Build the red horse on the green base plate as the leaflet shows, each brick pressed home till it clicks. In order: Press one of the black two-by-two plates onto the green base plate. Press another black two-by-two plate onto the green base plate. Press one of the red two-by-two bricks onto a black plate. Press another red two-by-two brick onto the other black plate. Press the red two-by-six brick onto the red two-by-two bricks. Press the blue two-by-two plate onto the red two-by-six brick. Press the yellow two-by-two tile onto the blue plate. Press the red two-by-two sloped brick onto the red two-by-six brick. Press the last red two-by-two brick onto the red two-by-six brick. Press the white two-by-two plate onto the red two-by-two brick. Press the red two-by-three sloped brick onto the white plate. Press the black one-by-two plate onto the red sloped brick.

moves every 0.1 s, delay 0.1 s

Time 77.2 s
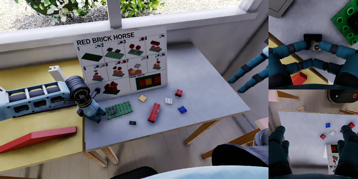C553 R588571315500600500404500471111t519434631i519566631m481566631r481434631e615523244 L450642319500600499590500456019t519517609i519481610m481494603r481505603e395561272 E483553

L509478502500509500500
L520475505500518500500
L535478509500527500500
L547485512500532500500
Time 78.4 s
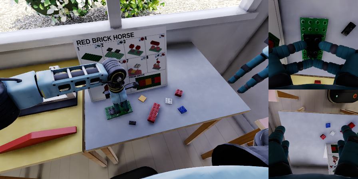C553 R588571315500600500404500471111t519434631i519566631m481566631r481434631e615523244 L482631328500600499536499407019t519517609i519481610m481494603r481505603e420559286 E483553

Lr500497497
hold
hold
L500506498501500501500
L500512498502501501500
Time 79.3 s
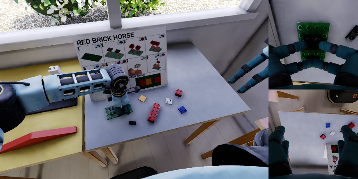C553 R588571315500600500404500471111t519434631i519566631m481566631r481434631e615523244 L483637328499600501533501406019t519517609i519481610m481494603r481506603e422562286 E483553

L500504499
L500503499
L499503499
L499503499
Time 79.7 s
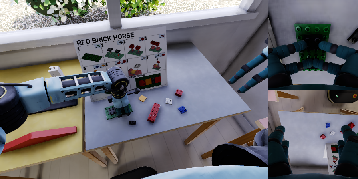C553 R588571315500600500404500471111t519434631i519566631m481566631r481434631e615523244 L483640328499600501533501406019t519517609i519481610m481494603r481506603e422563286 E483553

L499504499
L499506499
L499507499
L499509499
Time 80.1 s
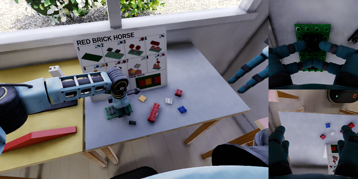C553 R588571315500600500404500471111t519434631i519566631m481566631r481434631e615523244 L483640328500600502533502406019t519517609i519481609m481494603r481506603e422563286 E483553

L499510499t500488492i500519485m500505496r500495496
L499512499t500487492i500519487
Lt500487492
hold
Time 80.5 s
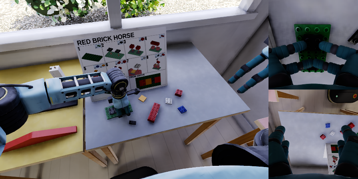C553 R588571315500600500404500471111t519434631i519566631m481566631r481434631e615524245 L483640329500600502533502406020t519517608i519481608m481494603r481506603e422564287 E483553

hold
L499505499
L499500499
L499499499
L499498499
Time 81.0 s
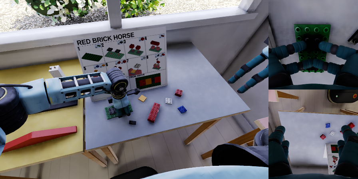C553 R588571315500600500404500471111t519434631i519566631m481566631r481434631e615524244 L483640328500600502533502406020t519517608i519481608m481494603r481505603e422563286 E483553

L499497499
L499496499i500520485
L499493499
L499492499
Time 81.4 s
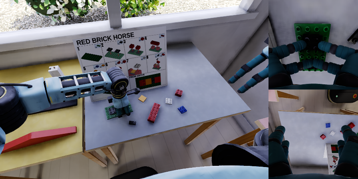C553 R588571315500600500404500471111t519434631i519566631m481566631r481434631e615523244 L483639328499600501533502406019t519516608i519480610m481494603r481505603e422563286 E483553

hold
Lt500489493m500504497r500496497
hold
hold
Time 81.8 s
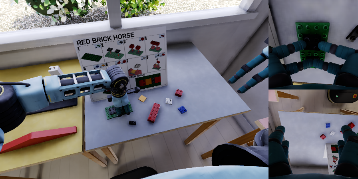C553 R588571315500600500404500471111t519434631i519566631m481566631r481434631e615523244 L483638328499600501533502406019t519516608i519480610m481494603r481506603e422562286 E483553

L500500498503499500500
L500500498506499500500t500490494i500520485
L500503498
L500505499503500500500
L500506499r500497498
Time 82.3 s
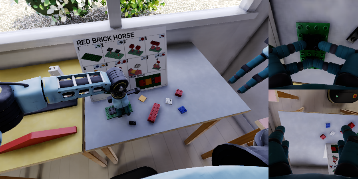C553 R588571315500600500404500471111t519434631i519566631m481566631r481434631e615523244 L483638328499600506534506406019t519516609i519480610m481494603r481506603e421561286 E483553

L500505499i500519485
L500504499m500503498
L499503499
L499504499
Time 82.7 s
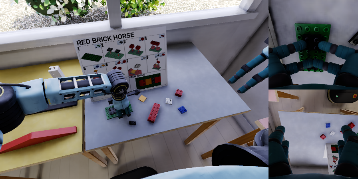C553 R588571315500600500404500471111t519434631i519566631m481566631r481434631e615523244 L483640328499600507534507406019t519516609i519481610m481494603r481506603e421562286 E483553

L499506499
L499507499
L499509499
L499510499i500520485m500504497r500496497
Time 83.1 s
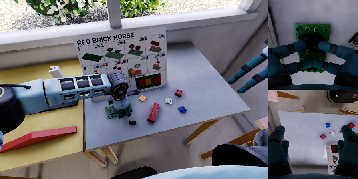C553 R588571315500600500404500471111t519434631i519566631m481566631r481434631e615524244 L483640329500600507534507406019t519516608i519480610m481494604r481506603e421563286 E483553

L499511499t500489493i500520486m500505496r500495496
L499511499
L499511499i500521486
Lt500489494
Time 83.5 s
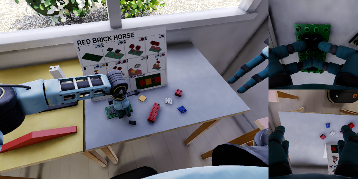C553 R588571315500600500404500471111t519434631i519566631m481566631r481434631e615524245 L483641329500600508534508406020t519516607i519480609m481494603r481506603e421563287 E483553

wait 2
L499505499
L499500499
L499498499
L499497499
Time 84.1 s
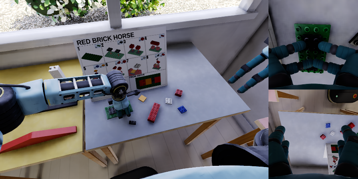C553 R588571315500600500404500471111t519434631i519566631m481566631r481434631e615523244 L483640328500600508534507406020t519516607i519480609m481494603r481506603e421563286 E483553

L499497499
L499496498t500488492
L499494498
L499492499
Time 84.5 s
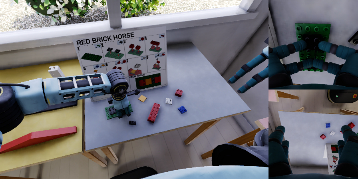C553 R588571315500600500404500471111t519434631i519566631m481566631r481434631e615523244 L483639328499600507534507406019t519516608i519481610m481494603r481506603e421562286 E483553

hold
hold
L500499499
hold
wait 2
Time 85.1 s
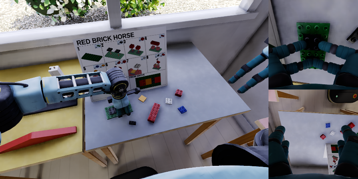C553 R588571315500600500404500471111t519434631i519566631m481566631r481434631e615523244 L483637328499600507534507406019t519516608i519481610m481494603r481506603e420561286 E483553

L500501499
L500504499
L499506499
L499506499
L499504499
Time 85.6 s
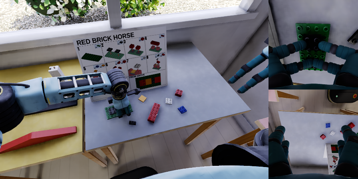C553 R588571315500600500404500471111t519434631i519566631m481566631r481434631e615523244 L483639328499600507533507406019t519516608i519481610m481494603r481506603e421562286 E483553

L500503499
L500503499
L499504499
L499505499
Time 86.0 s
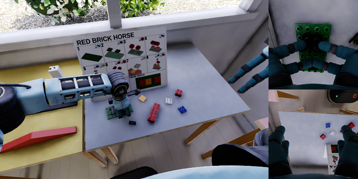C553 R588571315500600500404500471111t519434631i519566631m481566631r481434631e615523244 L483640328499600507534507406019t519516608i519481610m481494603r481506603e421562286 E483553

L499506499
L499508499
L499508499
L499508499
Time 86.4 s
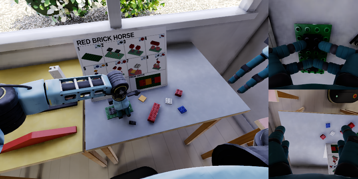C553 R588571315500600500404500471111t519434631i519566631m481566631r481434631e615524244 L483641329500600507534507406019t519516608i519480610m481494603r481506603e421563286 E483553

hold
L499508499
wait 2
L499503499t500494497i500512494m500503498r500497498
L499498499t500500501i500500501m500501500r500501500
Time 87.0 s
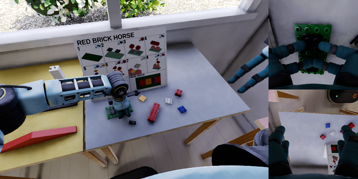C553 R588571315500600500404500471111t519434631i519566631m481566631r481434631e615524245 L483641329500600508534508406019t519516607i519480609m481494603r481506603e421563286 E483553

L499497499t500502500i500498500m500498500r500502500
L499494499t500505500i500495500m500496500r500504500
L498485498t500509502i500492502m500485503r500514503
L496475497t500508503m500483506r500516506
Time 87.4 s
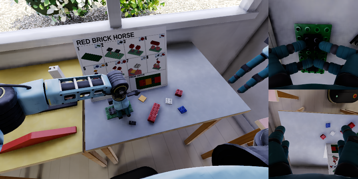C553 R588571315500600500404500471111t519434631i519566631m481566631r481434631e615523243 L483640328499600507534507406023t519518608i519479610m481492604r481508604e421563286 E483553

L487466495t500506503i500497501m500485506r500515506
L477460492499500500500m500491504
L464456487498499500500r500506503
L455454484m500497501
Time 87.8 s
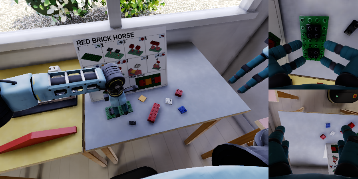C553 R588571315500600500404500471111t519434631i519566631m481566631r481434631e615523243 L479630327499600507533507406037t519526611i519473611m481476610r481524610e415557285 E483553

L450454485497499500500m500498501r500502501
L449454488
L448453494497499500500
L448453499497499500500
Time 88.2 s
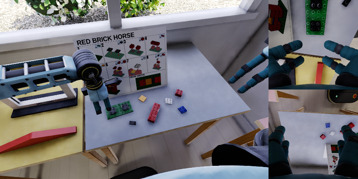C553 R588571315500600500404500471111t519434631i519566631m481566631r481434631e615523244 L463614322500600505534505406037t519526611i519473611m481474611r481527611e400549277 E483553

L448453505497498500500
L448453508e482479479
L450455511498499501500
L453458512498499501500
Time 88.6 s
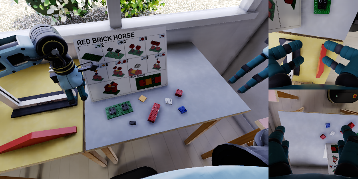C553 R588571315500600500404500471111t519434631i519566631m481566631r481434631e615523244 L445597324501600503536503407037t519526611i519473611m481473611r481527611e391542268 E483553

L459463512498499501500
L465467511498499500500
L472474509
L478480507
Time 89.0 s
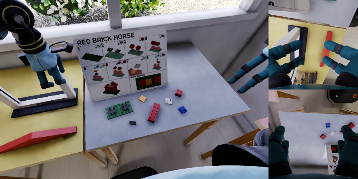C553 R588571315500600500404500471111t519434631i519566631m481566631r481434631e615523244 L431584328500600501537501407037t519526611i519473611m481473611r481527611e388537264 E483553

L486488504
hold
L498498500
hold
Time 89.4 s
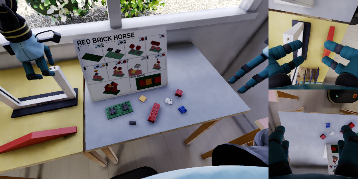C553 R588571315500600500404500471111t519434631i519566631m481566631r481434631e615523244 L425579330501600500537500407037t519526611i519473611m481473611r481527611e388536264 E483553

hold
R499498499 L500498499
R499492499e501494501 L500493498e501492501
R500484499e501486501 L500485498e501484501
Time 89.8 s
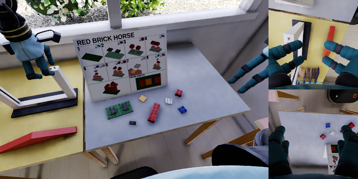C553 R588571315500600500404500471111t519434631i519566631m481566631r481434631e615523244 L425579330500600500537500407037t519526611i519473611m481473611r481527611e389536264 E483553

R500476498e501478501 L499476498e501477501
R500470498e500474501 L499469499e501473501
R499469498e500474501 L499469499e502473501
R499473499e500476501 L500473499e501475501
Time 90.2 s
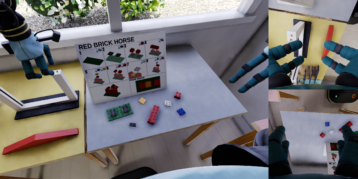C553 R589570315500600500404500471111t519434631i519566631m481566631r481434631e616524244 L425578330500600500537500407037t519526611i519473611m481473611r481527611e389535264 E483553

R499476499e500477501 L500476499e501477501
R500477499e500477501 L499477499e501477501
R500476499e500477501 L499477498e501477501
R500477499e501478501 L499478498e500478501
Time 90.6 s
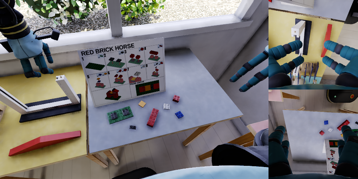C553 R588569315500600500404500471111t519434631i519566631m481566631r481434631e615523244 L425577330500600500537500407037t519526611i519473611m481473611r481527611e389535264 E483553

R499476498e501477501 L500476498e501477501
R499477498e501476501 L500476499e501477501
R499480499e500475500 L500480499e500477501
R500487499e500481500 L499488499e500484501
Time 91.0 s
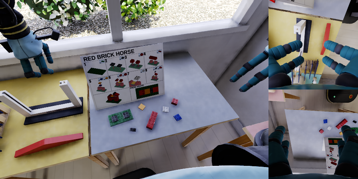C553 R588569315500600500404500471111t519434631i519566631m481566631r481434631e616524244 L425577330500600500537500407037t519526611i519473611m481473611r481527611e389535264 E483553

Re500490500
hold
hold
hold
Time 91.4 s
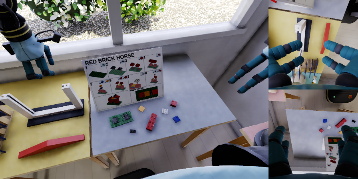C553 R589571315500600500404500471111t519434631i519566631m481566631r481434631e615523244 L425579330500600500537500407037t519526611i519473611m481473611r481527611e389536264 E483553

L500499498
B501499495
B504497482
B507494467
B510491453
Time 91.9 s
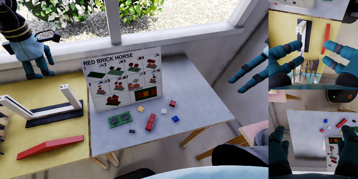C553 R589571315500600500404500471111t519434631i519566631m481566631r481434631e616523244 L425579330500600500537500407037t519526611i519473611m481473611r481527611e389536264 E483553

B512489441
B514487433
R501500498 B515486429
B514486429
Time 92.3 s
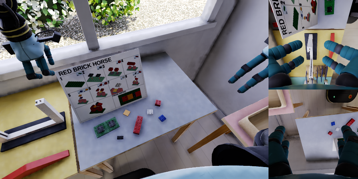C553 R589571315500600500404500471111t519434631i519566631m481566631r481434631e616523243 L425579330500600500537500407037t519526611i519473611m481473611r481527611e389536264 E483553

B513488433
B512489441
L498499497500500500500 B510491452
B507493465
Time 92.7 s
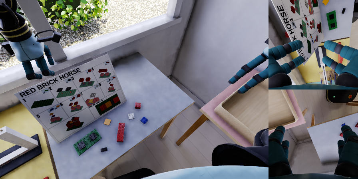C553 R588571315500600500404500471111t519434631i519566631m481566631r481434631e615523243 L425579330500600500537500407037t519526611i519473611m481473611r481527611e388536263 E483553

B504497481
B504498494
B511497500
B522494501
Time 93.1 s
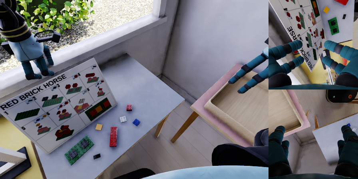C553 R588571315500600500404500471111t519434631i519566631m481566631r481434631e615523243 L425578330500600500537500407037t519526611i519473611m481473611r481527611e388536263 E483553

B533491501
B542489501
L501502506 B548487500
B552485500
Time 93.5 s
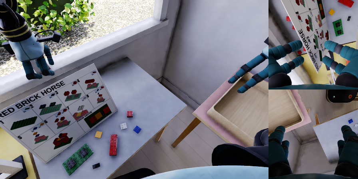C553 R588571315500600500404500471111t519434631i519566631m481566631r481434631e615524245 L425578331500600500537500407037t519526611i519473611m481473611r481527611e389536265 E483553

B552485500
B550486500
B546487500
B539489500
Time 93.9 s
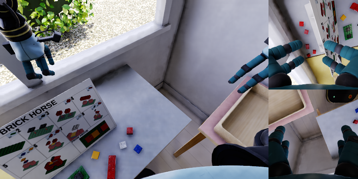C553 R588571315500600500404500471111t519434631i519566631m481566631r481434631e615523243 L425579330500600500537500407037t519526611i519473611m481473611r481527611e389536263 E483553

B529492500
B518495500
hold
hold
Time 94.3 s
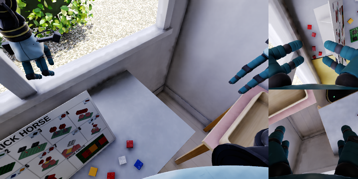C553 R589571314500600499404500471111t519434631i519566631m481566631r481434631e615523241 L425579329500600499537499407037t519526611i519473611m481473611r481527611e388535262 E483553

hold
hold
hold
hold
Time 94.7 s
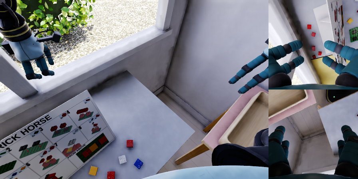C553 R589571315500600500404500471111t519434631i519566631m481566631r481434631e615524244 L425578331500600500537500407037t519526611i519473611m481473611r481527611e389536265 E483553

hold
hold
hold
E509501
